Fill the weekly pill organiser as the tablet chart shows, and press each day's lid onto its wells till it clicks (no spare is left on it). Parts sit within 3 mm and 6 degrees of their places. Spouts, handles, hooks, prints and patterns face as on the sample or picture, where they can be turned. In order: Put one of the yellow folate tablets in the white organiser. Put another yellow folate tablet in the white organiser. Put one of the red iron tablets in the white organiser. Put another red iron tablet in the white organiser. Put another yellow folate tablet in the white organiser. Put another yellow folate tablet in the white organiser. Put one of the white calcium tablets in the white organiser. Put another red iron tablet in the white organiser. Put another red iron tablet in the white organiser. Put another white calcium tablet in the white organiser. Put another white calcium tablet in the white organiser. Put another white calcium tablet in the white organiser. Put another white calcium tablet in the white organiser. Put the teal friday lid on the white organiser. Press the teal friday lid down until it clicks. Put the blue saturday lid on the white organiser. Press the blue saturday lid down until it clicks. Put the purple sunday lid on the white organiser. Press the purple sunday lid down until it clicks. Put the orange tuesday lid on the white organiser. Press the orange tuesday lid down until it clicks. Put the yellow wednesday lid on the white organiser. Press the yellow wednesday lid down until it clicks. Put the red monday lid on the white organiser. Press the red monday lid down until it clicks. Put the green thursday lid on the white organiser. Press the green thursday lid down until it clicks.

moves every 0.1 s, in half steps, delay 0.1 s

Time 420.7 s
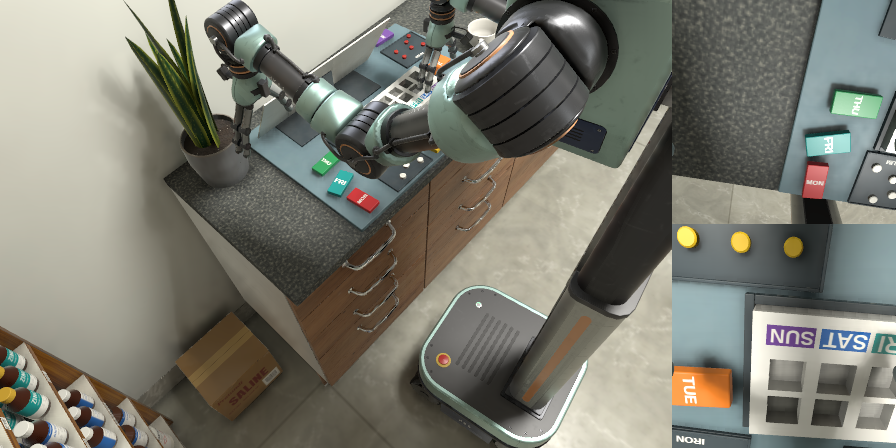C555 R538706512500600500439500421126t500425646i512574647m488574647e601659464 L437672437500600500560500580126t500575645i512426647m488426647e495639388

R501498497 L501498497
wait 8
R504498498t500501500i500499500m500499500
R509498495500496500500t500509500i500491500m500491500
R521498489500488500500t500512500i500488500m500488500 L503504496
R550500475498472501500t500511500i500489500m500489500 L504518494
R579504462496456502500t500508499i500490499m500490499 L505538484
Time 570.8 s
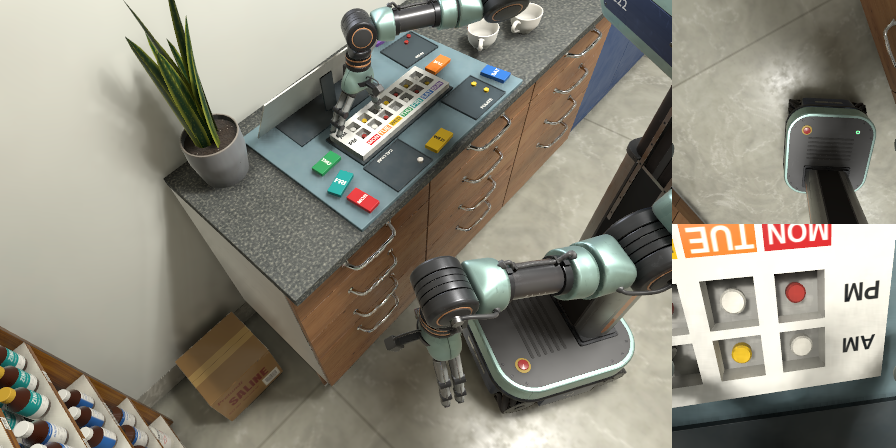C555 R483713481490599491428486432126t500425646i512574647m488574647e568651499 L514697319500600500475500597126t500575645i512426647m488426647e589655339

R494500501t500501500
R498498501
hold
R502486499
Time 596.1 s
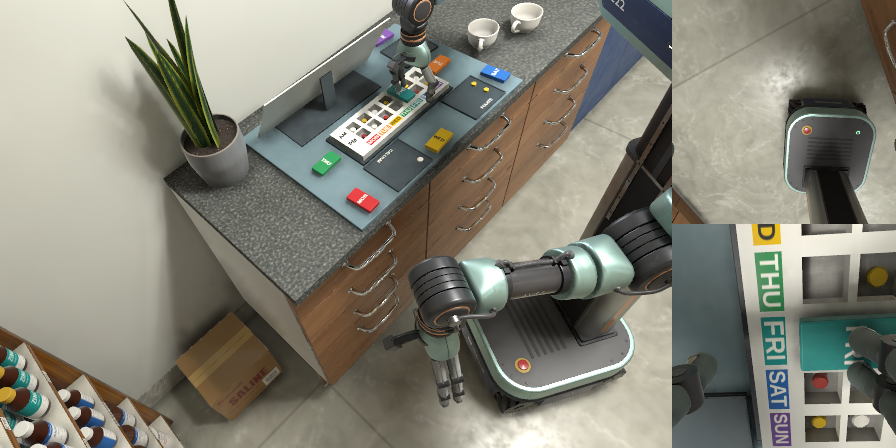C555 R521709497502600498430503571079t500451646i512547648m488547648e587625532 L514697319500600500475500597126t500575645i512426647m488426647e589655339

R541498484500502500500i500502499
R570500471501504502500
R600500458501506502500
R619498451503506501500
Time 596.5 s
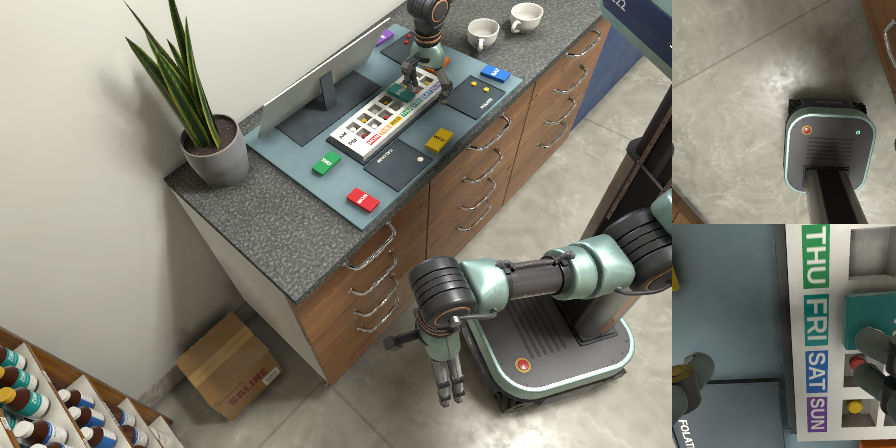C555 R531709493502600498431502572082t500450646i512549647m488549647e590619535 L513697319500600500475500597126t500575645i512426647m488426647e589655339

R624496448503508501500
R607496454501506502500
R579498466501504502500
R548500480
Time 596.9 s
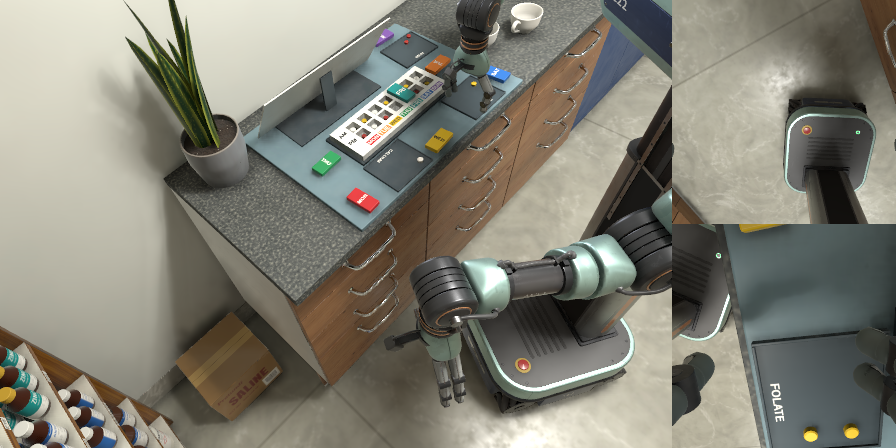C555 R554708484500600500434500575082t500450646i512549647m488549647e600615537 L514697319500600500475500597126t500575645i512426647m488426647e589655339

R524500490500502500500
hold
hold
hold
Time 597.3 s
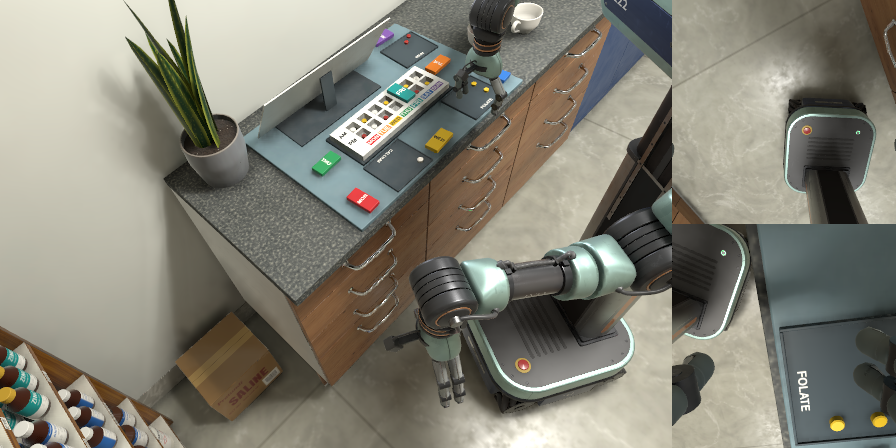C555 R559708482500600500435500576082t500450646i512549647m488549647e607617535 L514697319500600500475500597126t500575645i512426647m488426647e589655339

R504498498
R504498498
hold
B498498501
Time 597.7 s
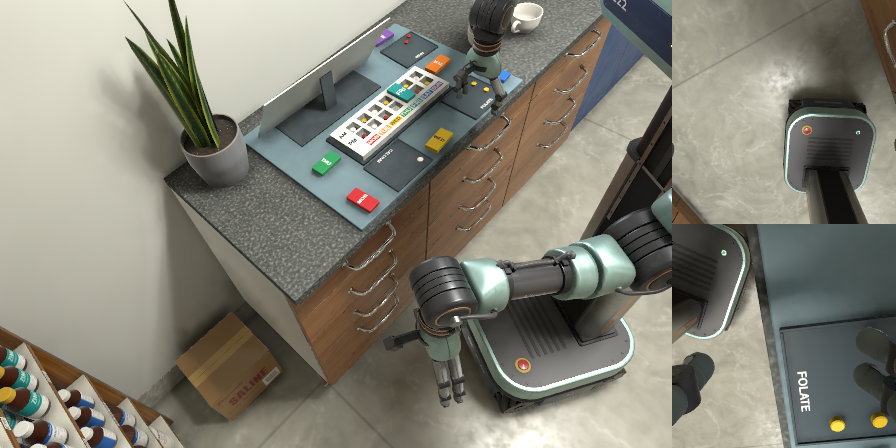C555 R559708482500600500435500576082t500450646i512549647m488549647e608617535 L514697319500600500475500597126t500575645i512426647m488426647e589655339

B490492505
B480484511
B469475516
B461468521
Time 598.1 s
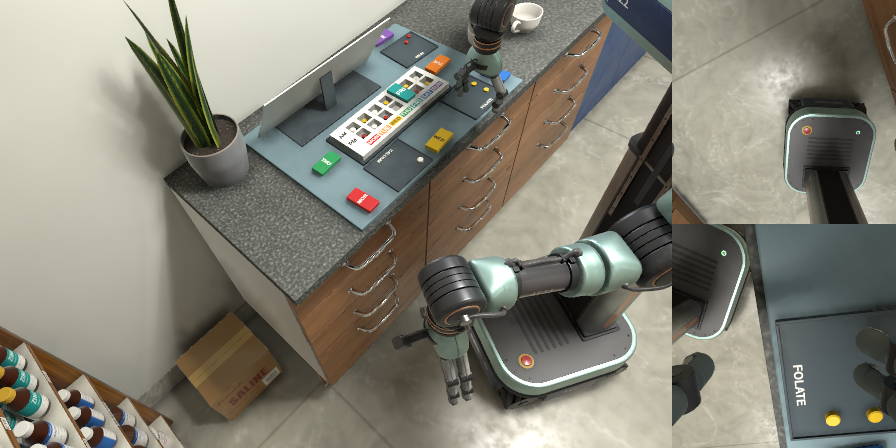C555 R560708484500600501433500575082t500450646i512549647m488549647e609617539 L519698321501600501473500596126t500575645i512426647m488426647e593655342

B454462524
B450459527
B449458527
B451460527
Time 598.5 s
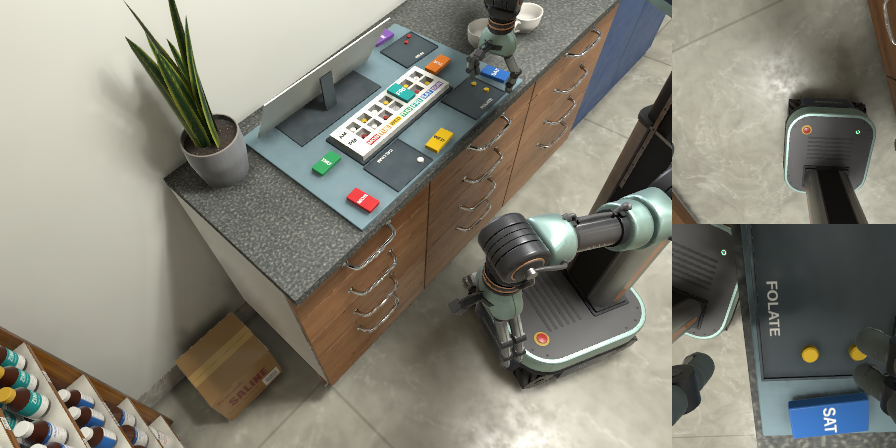C555 R571708502500600500428500570082t500450646i512549647m488549647e614617557 L541697336500600500466500594126t500575645i512426647m488426647e611655360

B455463525
B460466522
B467472518
B476480513
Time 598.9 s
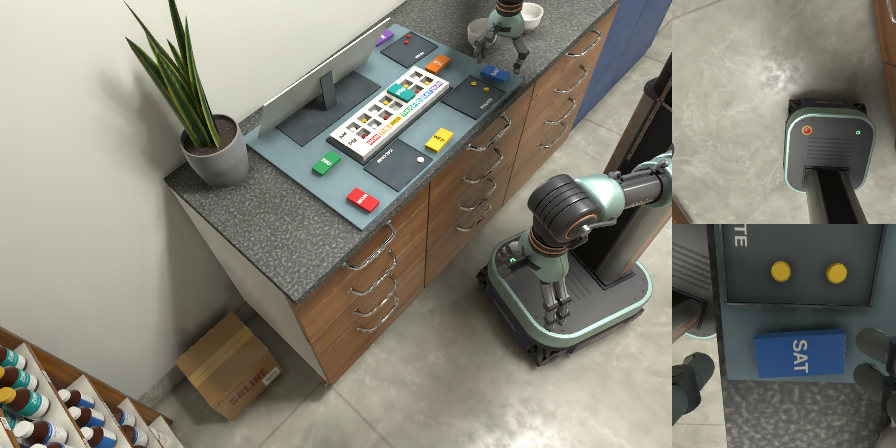C555 R578708517500600500424500565082t500450646i512549647m488549647e617617575 L559697350500600500460500592126t500575645i512426647m488426647e629655379

B487490507
hold
hold
hold
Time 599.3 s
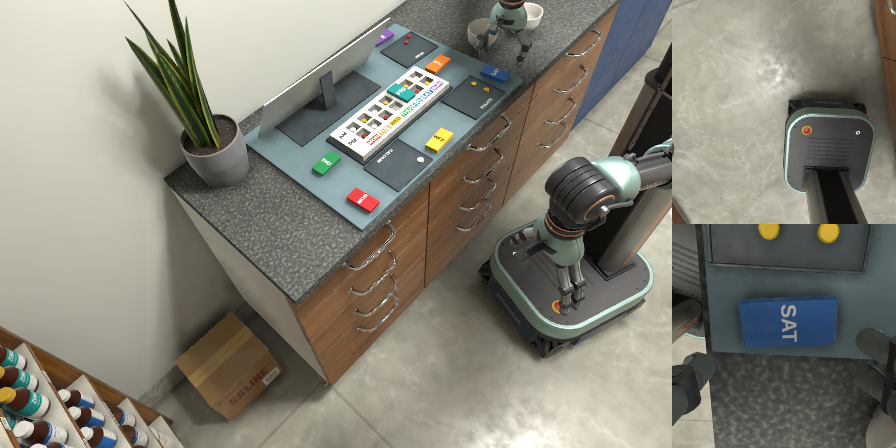C555 R580708522500600500423500563082t500450646i512549647m488549647e619617582 L564697354500600500458500591126t500575645i512426647m488426647e635655386

hold
hold
hold
hold
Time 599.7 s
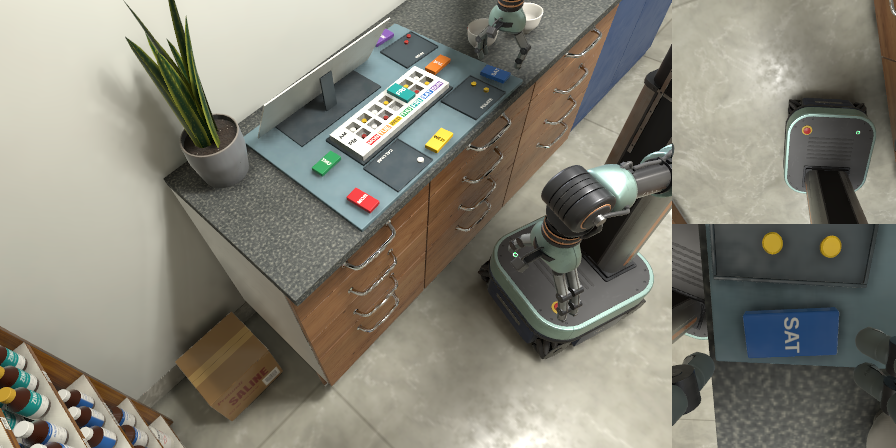C555 R579708520500600500423500563082t500450646i512549647m488549647e618617582 L564697353500600500458500591126t500575645i512426647m488426647e634655385

hold
hold
hold
R500502500
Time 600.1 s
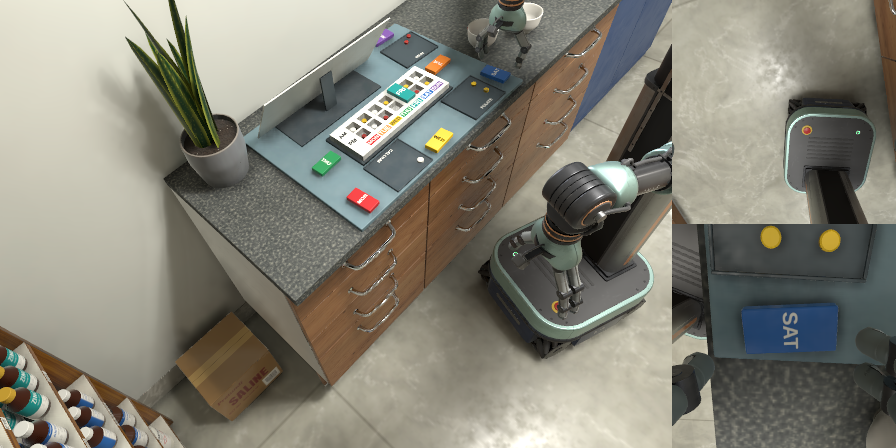C555 R579708521500600500423500563082t500450646i512549647m488549647e618617582 L564697353500600500458500591126t500575645i512426647m488426647e634655386

R496510502
R493524504
R493538504500502500500
R496544500
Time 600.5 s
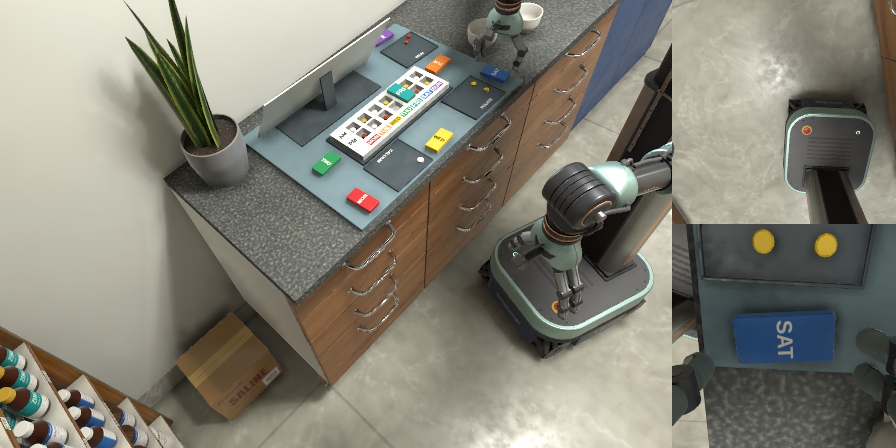C555 R578712521500600500423500563082t500450646i512549647m488549647e621621580 L564697353500600500458500591126t500575645i512426647m488426647e634655386

R499542498
R502528499
R502514499t500505500i500496500m500497500
Rt500506500i500495500m500496500
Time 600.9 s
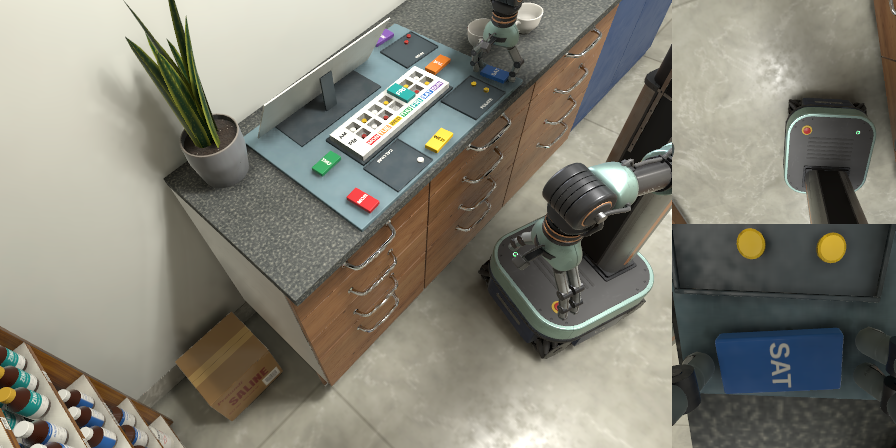C555 R577720521500600500423500564082t500450646i512549647m488549647e630631573 L564697353500600500458500591126t500575645i512426647m488426647e634655386

Rt500505500i500495500m500496500
Ri500495500m500496500
Ri500495500m500495500
Rt500501500i500495500m500495500
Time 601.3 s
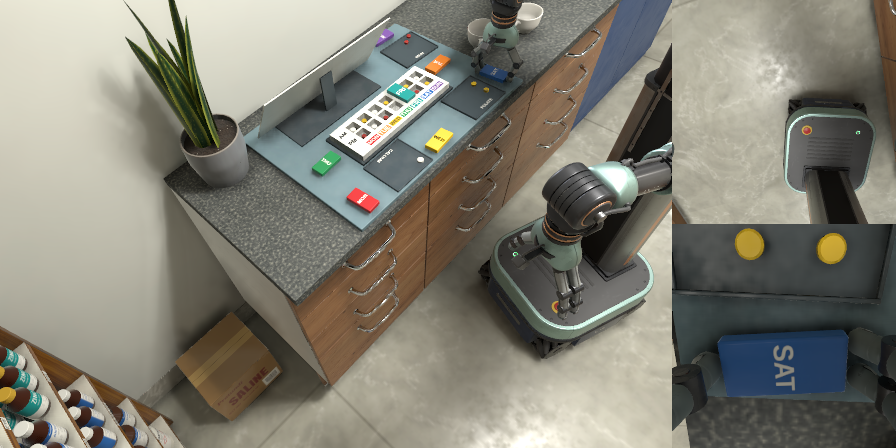C555 R577720521500600500423500564072t500455646i512543646m488545647e630631572 L564697353500600500458500591126t500575645i512426647m488426647e634655386

Rt500502500i500499500m500495500
Rt500498500m500495500
Rt500502500i500498500m500499500
Rt500508499i500494499m500496499
Rt500514499i500490499m500492499
Rt500515498i500490499m500490499
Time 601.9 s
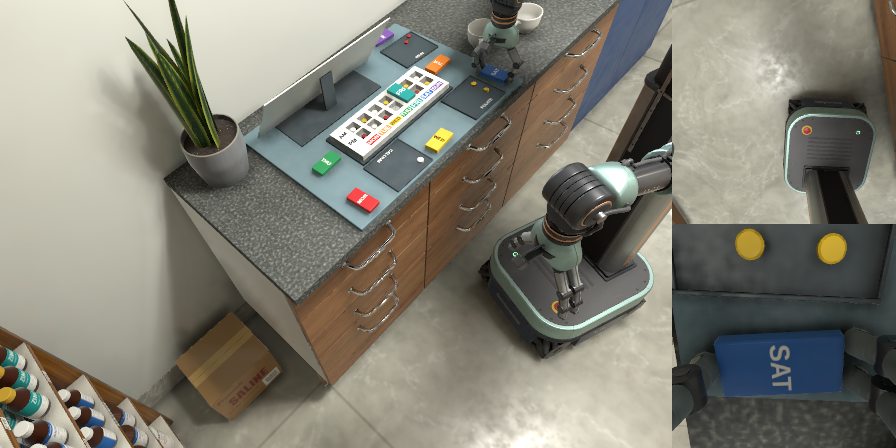C555 R577720521500600500423500564068t500455646i512541646m488541647e630631572 L564697353500600500458500591126t500575645i512426647m488426647e634655386

Rt500515498i500488499m500489499
R503492501
R503482501m500488499
R502464499
R497448499
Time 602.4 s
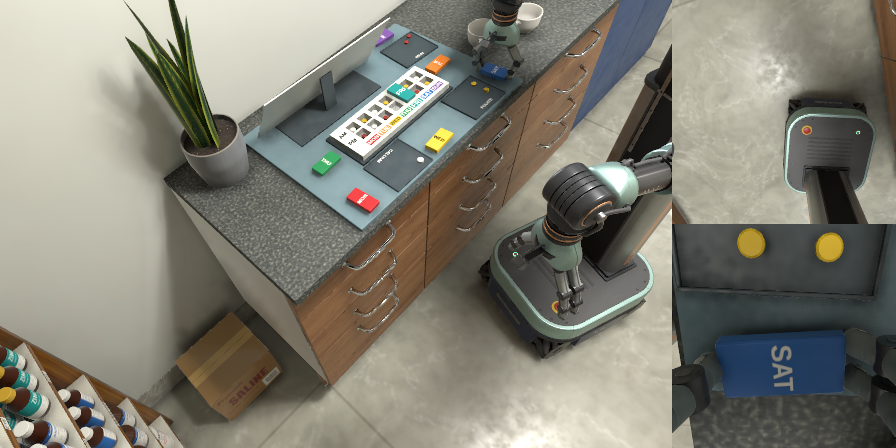C555 R577718521500600500423500564067t500457645i512540646m488541647e629630573 L564697353500600500458500591126t500575645i512426647m488426647e634655386

R479450497
R456460493500502500500
R421478486500504500500
R393490483500506500500
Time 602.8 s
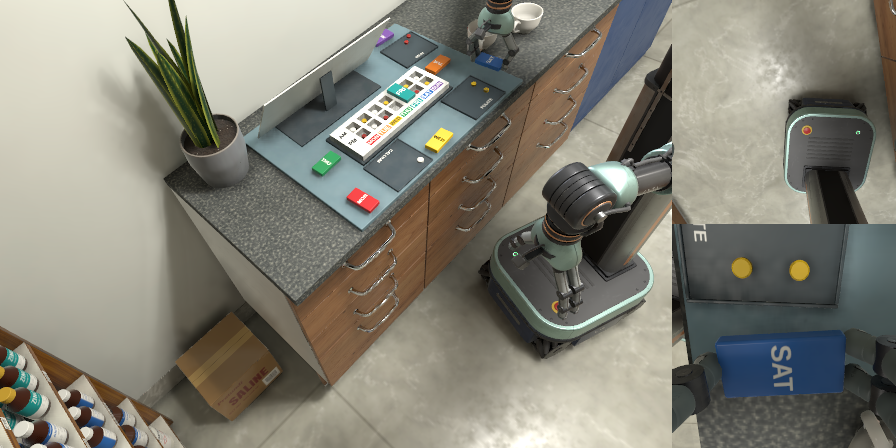C555 R571709520500600500424500565067t500456645i512540646m488541647e616621580 L564697353500600500458500591126t500575645i512426647m488426647e634655386

R374496481500506500500
R369496481500506500500
R371498480501506502500
R371498480501506502500
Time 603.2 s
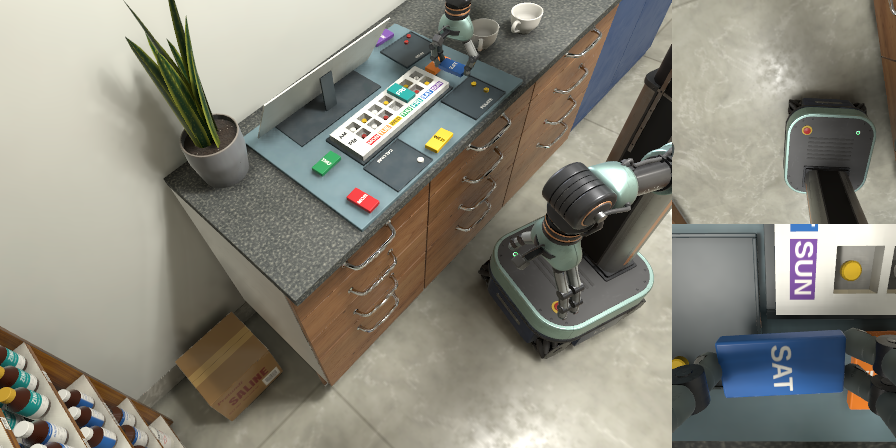C555 R545708517501600500427501568067t500456645i512540646m488541647e608637568 L564697353500600500458500591126t500575645i512426647m488426647e634655386

R388498483501506502500
R408498486501506502500
R442504492
R470510495
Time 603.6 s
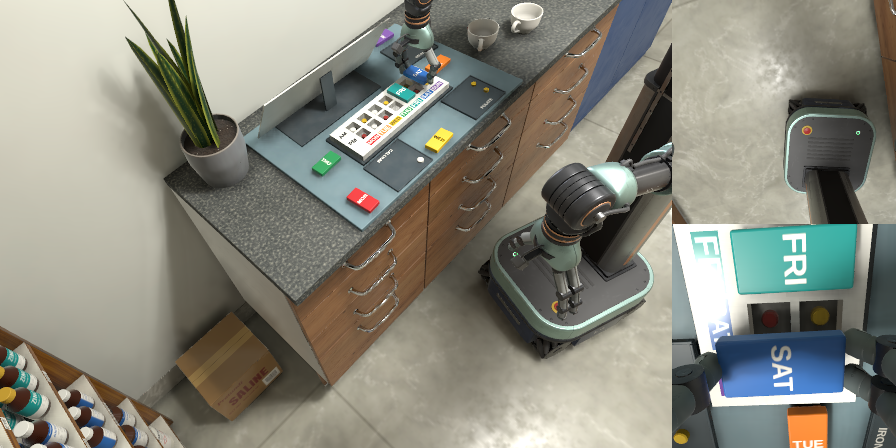C555 R522709513501600500430501571067t500456645i512540646m488541647e595648551 L564697353500600500458500591126t500575645i512426647m488426647e635655386

R493512499
R500512500
R503506501
hold
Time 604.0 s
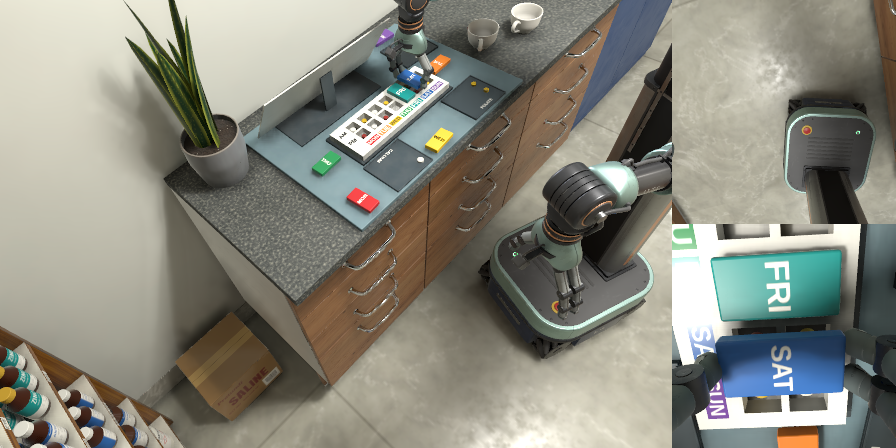C555 R520712513500600500430500571067t500456645i512540646m488541647e592650546 L564697353500600500458500591126t500575645i512426647m488426647e635655386

hold
R502502499
R502504499
R502510499
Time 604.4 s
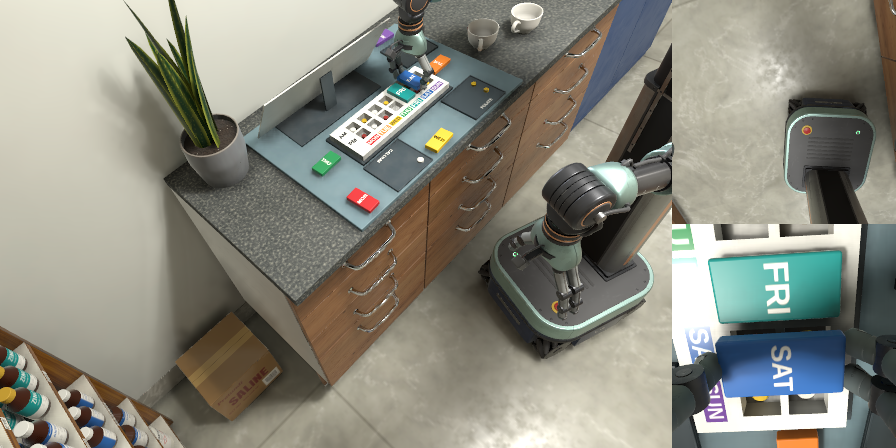C555 R520712513500600500430500571067t500456645i512540646m488541647e592650546 L564697353500600500458500591126t500575645i512426647m488426647e635655386

R502516499498502501500
R504516498
R503508501
R503504501
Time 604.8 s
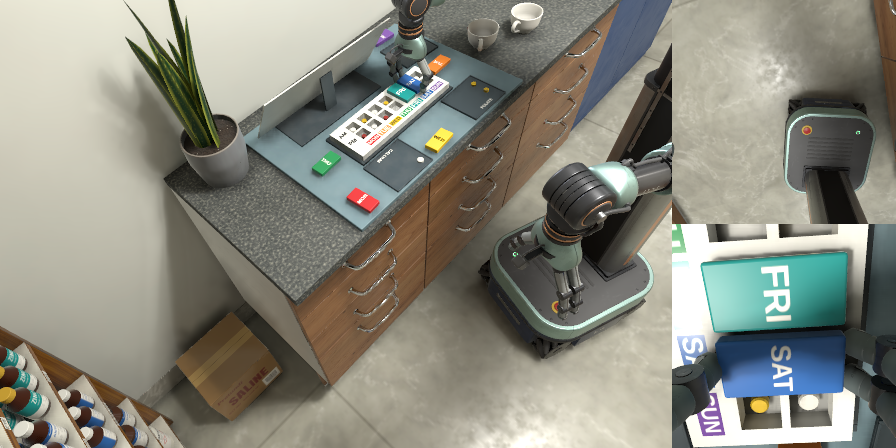C555 R520715513500600500430500572067t500456645i512540646m488540646e593651545 L564697353500600500458500591126t500575645i512426647m488426647e635655386

hold
hold
Rt500511499i500491499m500492499
Rt500504500i500497500m500497500
Rt500499500i500501500m500501500
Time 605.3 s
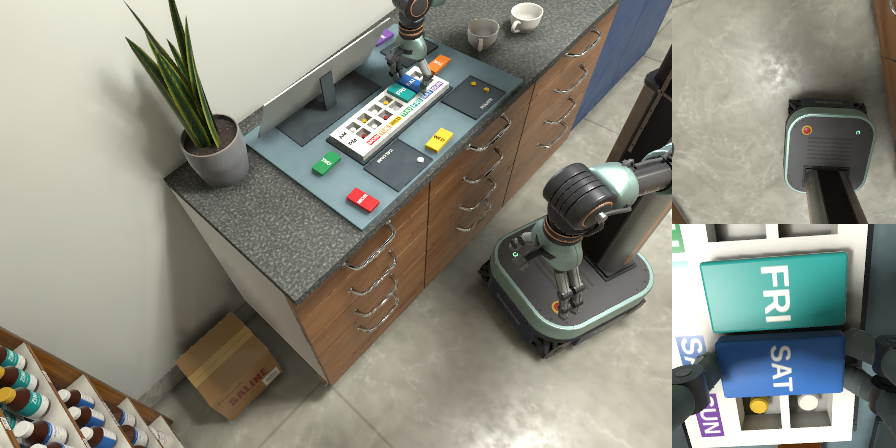C555 R520715513499600500430499572068t500455645i512540646m488540646e593651544 L564697353500600500458500591126t500575645i512426647m488426647e635655386

Rt500498500i500502500m500502500
Rt500497500i500504500m500504500
Rt500497500i500504500m500504500
Ri500504500m500504500
Rt500499500i500504501m500504501
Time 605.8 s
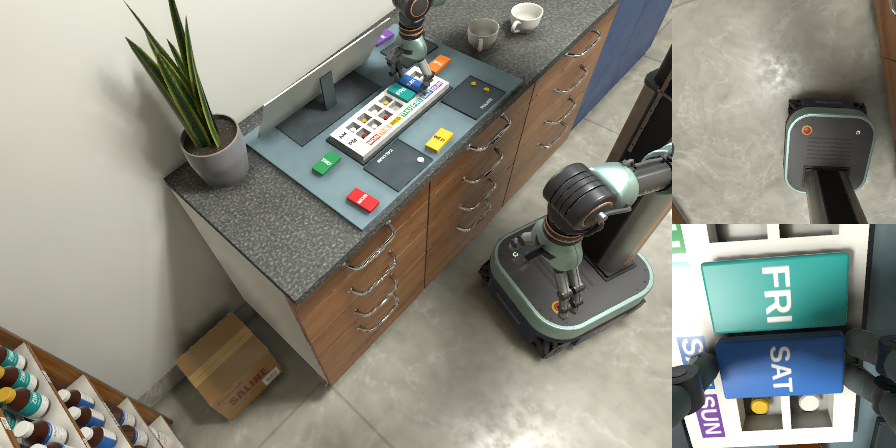C555 R520715513499600500430500572073t500452645i512542646m488542646e593651544 L564697353500600500458500591126t500575645i512426647m488426647e635655386

Rt500501500i500504501m500504501
Rt500501500i500504501m500504501
Ri500504500m500504501
R502496504
R504488503
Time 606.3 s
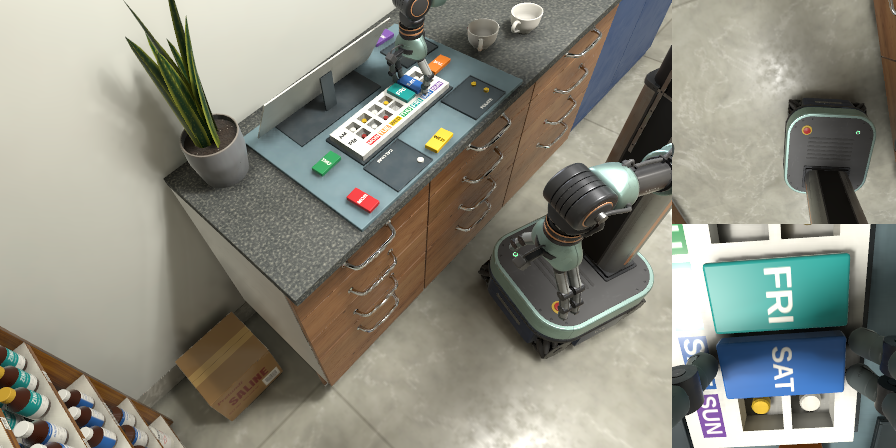C555 R520715512499600500430499572076t500452645i512546647m488545647e593651544 L564697353500600500458500591126t500575645i512426647m488426647e635655386

R503474501i500501500
R509466495i500499500m500500499
R524474481499500498500m500499499
R539486467498498496500
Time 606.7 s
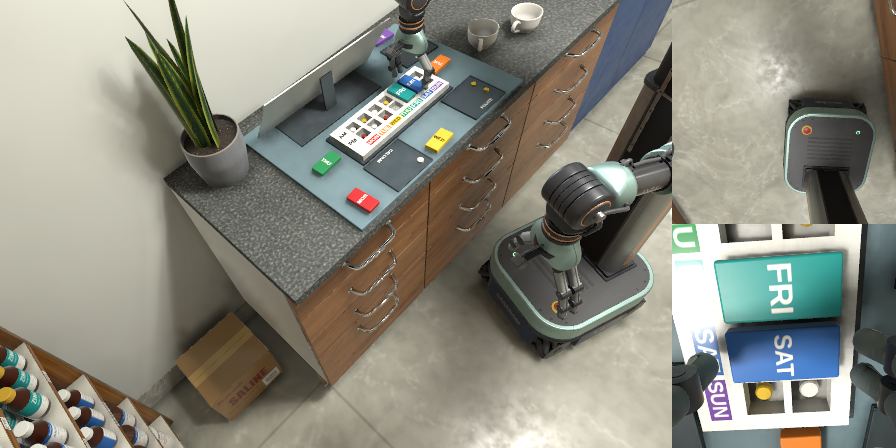C555 R521710512500600500430500572078t500452645i512547646m488547647e593650546 L564697353500600500458500591126t500575645i512426647m488426647e635655386

R543496460496498497500
R538502465496500497500
R525512478
R510520493
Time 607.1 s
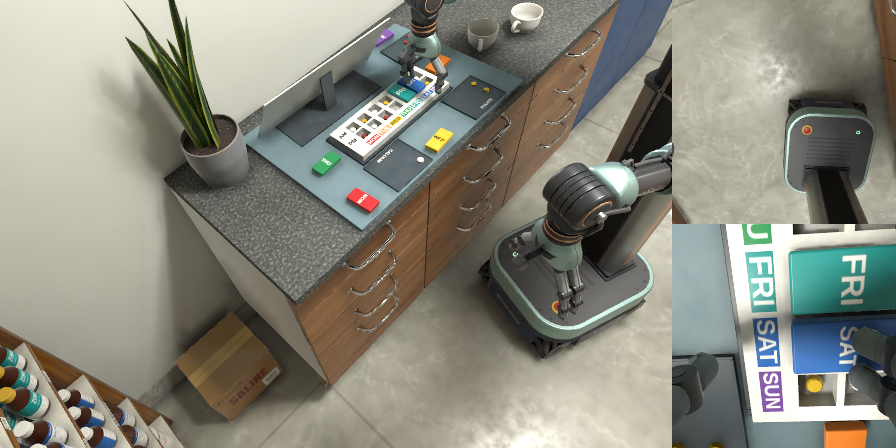C555 R528710505502600498430503571077t500452645i512547646m488546646e597653544 L564697353500600500458500591126t500575645i512426647m488426647e635655386

R502528499
R503532501
R503534501i500500501
R503536501m500500502
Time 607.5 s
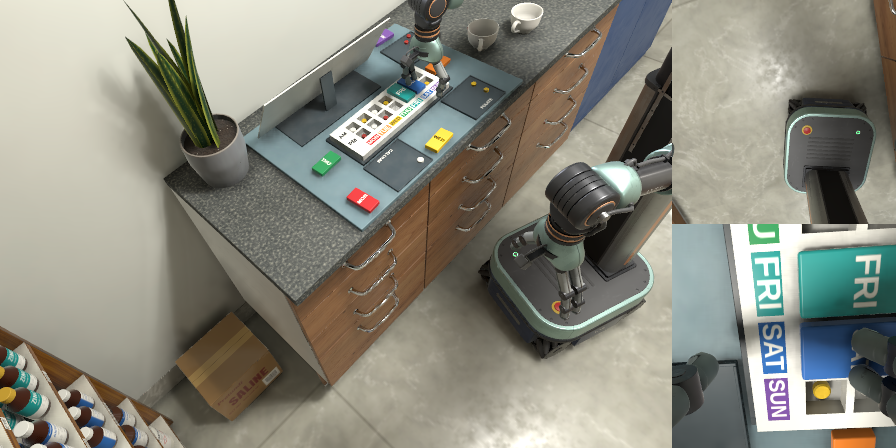C555 R529712505499600500430500571077t500452645i512547645m488546645e599654542 L565697353500600500458500591126t500575645i512426647m488426647e634655386

hold
Ri500499502m500500503
Ri500499503
hold
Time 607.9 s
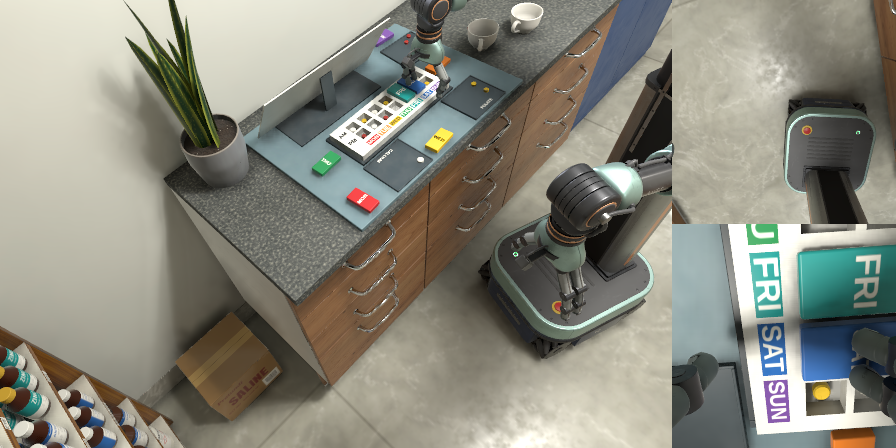C555 R529713504497600502430497572077t500452645i512546645m488546645e600655540 L565697353500600500458500591126t500575645i512426647m488426647e634655386

R501532502m500500503
R501522502m500500503
R502512504
R500496504i500499502
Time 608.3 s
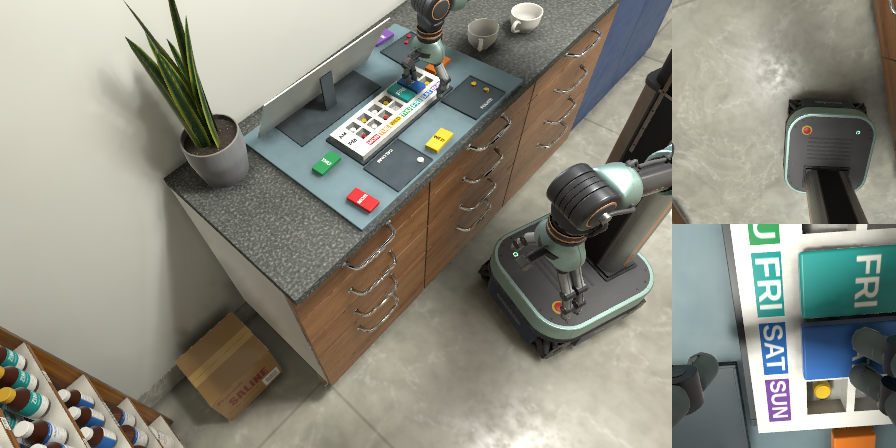C555 R529712504498600501430497572077t500452645i512547647m488547647e600655540 L565697353500600500458500591126t500575645i512426647m488426647e634655386

R502484504
R501482502
Rt500497500i500503499m500503499
R506492504
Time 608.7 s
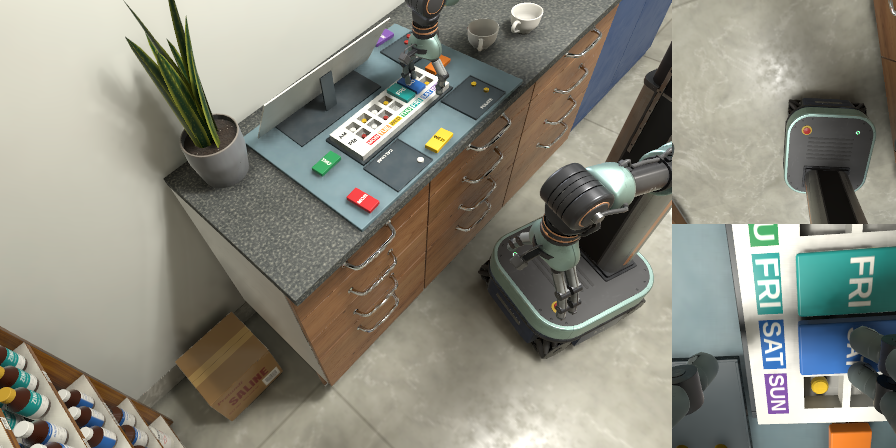C555 R528710505502600498430502571077t500452645i512546648m488547648e598654543 L563697353500600500458500591126t500575645i512426647m488426647e634655386

R509494509499504498500m500503498
R513496534500518500500
R518500562500534500500i500501499
R527502596502550499500
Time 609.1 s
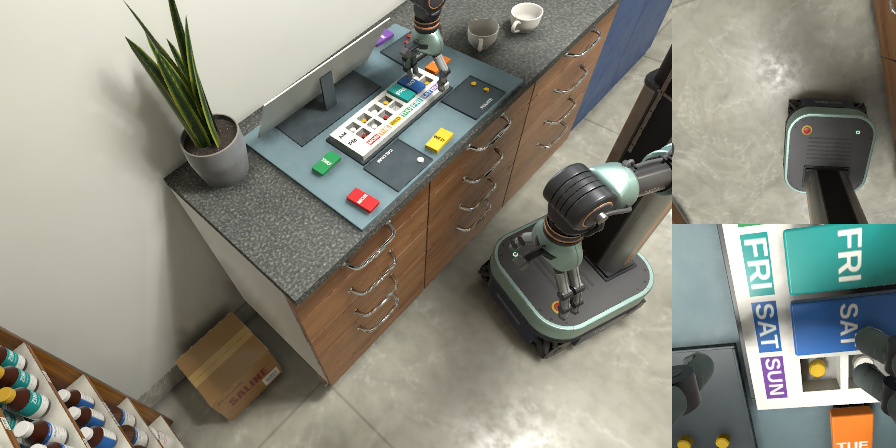C555 R530709509502600498436503577082t500450645i512549647m488549647e598651548 L564697353500600500458500591126t500575645i512426647m488426647e635655386

R533500618502564499500
R523498625502572499500
R509498623502574499500
R487496619503576501500
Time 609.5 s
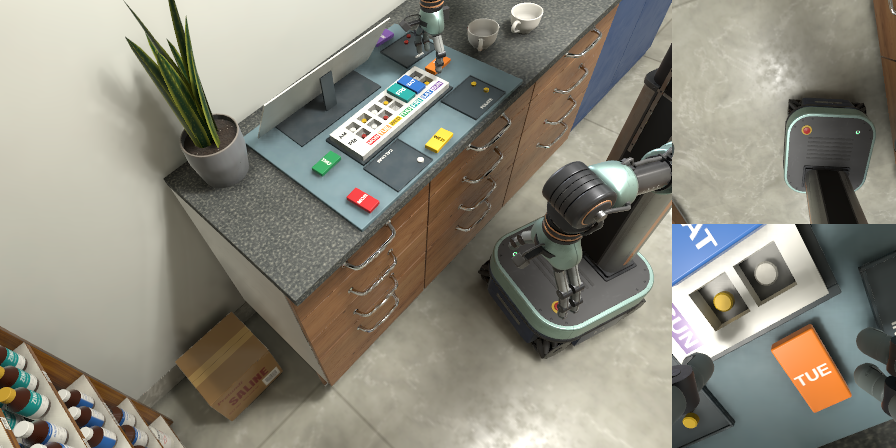C555 R535710533502600498476502597083t500450645i512550646m488550646e598630572 L564697353500600500458500591126t500575645i512426647m488426647e635655386

R470496612503578501500
R452496603503576501500
R437496602503576501500
R423496591501570502500
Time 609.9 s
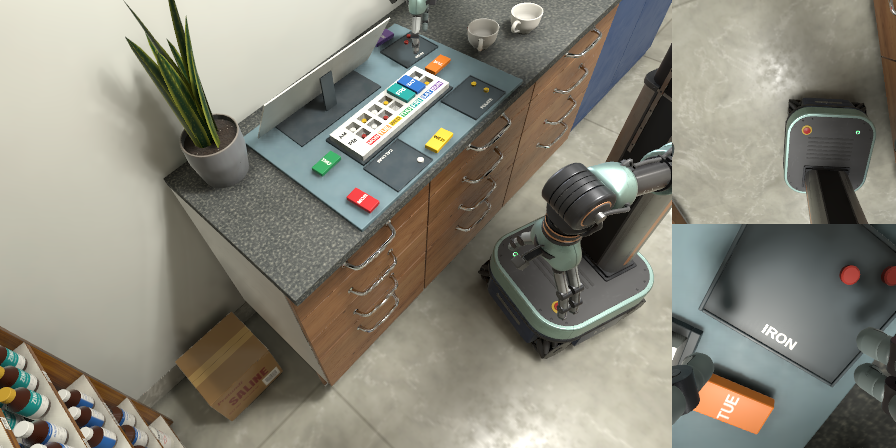C555 R527709556501600499530500595083t500450645i512550646m488550646e591609581 L564697353500600500458500591126t500575645i512426647m488426647e634655386

R413498580501566502500
R415498566501560502500
R423500552503552501500
R444504535503536501500
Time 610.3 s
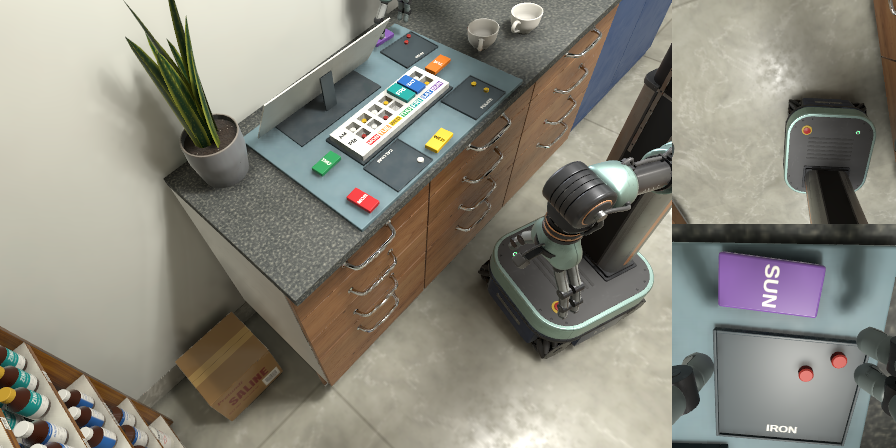C555 R510709572500600499570501572083t500450645i512550646m488550646e586622573 L564697353500600500458500591126t500575645i512426647m488426647e635655386

R471510515503518501500
R493512504503506501500
R503510501
R504508500
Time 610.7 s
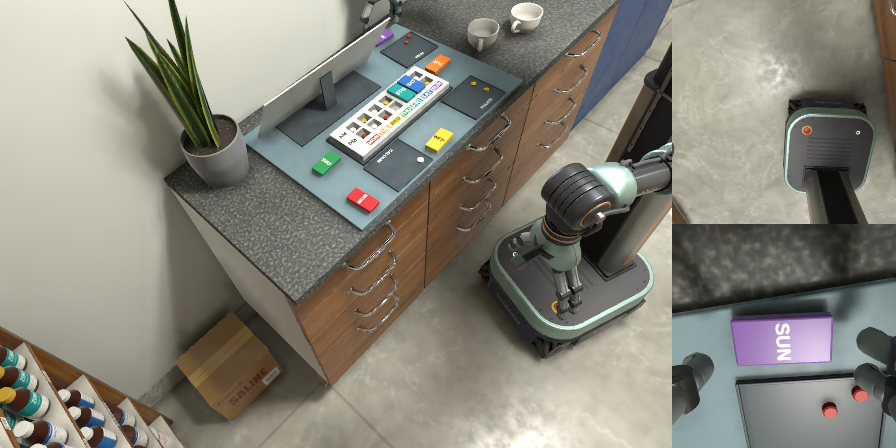C555 R503712575500600499578500562083t500450645i512550646m488550646e579628565 L564697353500600500458500591126t500575645i512426647m488426647e635655386

hold
R501498497
hold
hold
